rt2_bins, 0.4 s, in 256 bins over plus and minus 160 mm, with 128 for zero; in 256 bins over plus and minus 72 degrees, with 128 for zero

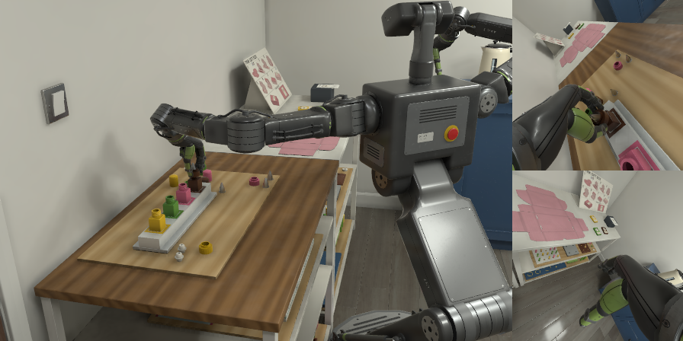R 382 -306 314, 0 0 -100, 100 0 0, 96, tips 15 -12 123, 21 106 124, 4 106 125, -13 107 122, -28 104 102. L 291 599 113, 1 0 -100, -70 71 -1, 27, tips 15 -26 124, 24 -66 125, 6 -68 125, -10 -42 56, -22 -41 51. Base. Camera -1220 925 707, 88 -31 -36, -34 -94 -3

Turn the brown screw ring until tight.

0 129 128 128 128 128 128 0 128 128 128 128 128 128 128 128 128 128 128 128 128 128 128 129 128 128 128 128 83 224 128 128 128 128 128 128 128 128 128 128 128 128 128 128 128 128 128 128
